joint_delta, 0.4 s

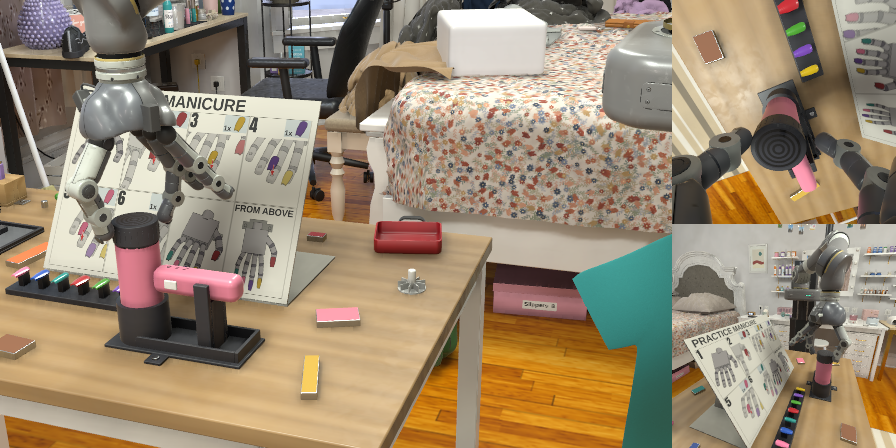R joints -44 71 -42 61 25 75 92, 690 294 171, 0 1 -100, -33 -94 -1, 67, tips 0 -46 176, 30 123 159, 0 44 178, -30 123 159. Torso joints 883. Base. Camera -10 1156 558, 41 -84 -35, -90 -43 -2

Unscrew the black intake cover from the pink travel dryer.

R501499502502500498495491t500501500i500502498m500491500r500503497 B500500500
